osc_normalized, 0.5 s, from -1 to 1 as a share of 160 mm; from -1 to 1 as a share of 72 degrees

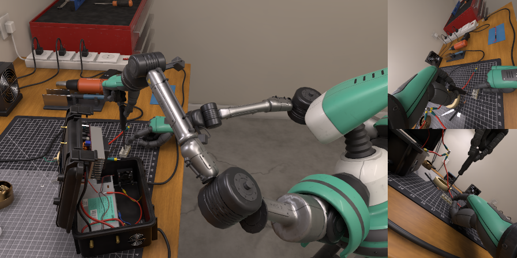R 665 334 -7, 35 39 -85, 56 64 52, 0, tips 33 78 94, 29 110 121, 5 40 64, -10 37 59, -22 37 55. L 653 410 166, 14 6 -99, -98 12 -13, 2, tips 16 -37 124, 16 -63 125, 7 -45 63, -10 -42 56, -22 -42 51. Camera -68 869 685, 58 -58 -56, -69 -72 3

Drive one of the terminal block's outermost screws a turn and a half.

[0.000, 0.000, 0.000, 0.000, 0.000, 0.000, 1.00, 0.000, 0.000, 0.000, -0.006, 0.000, 0.006, 0.000, 0.000, 0.000, 0.000, 0.000, 0.000, 0.000, 0.000, 0.000, 0.012, 0.000, 0.001, -0.071, -0.014, 0.688, 1.00, 0.000, 0.000, 0.000, 0.000, 0.000, 0.000, 0.000, 0.000, 0.000, 0.000, 0.000, 0.000, 0.000, 0.000, 0.000]
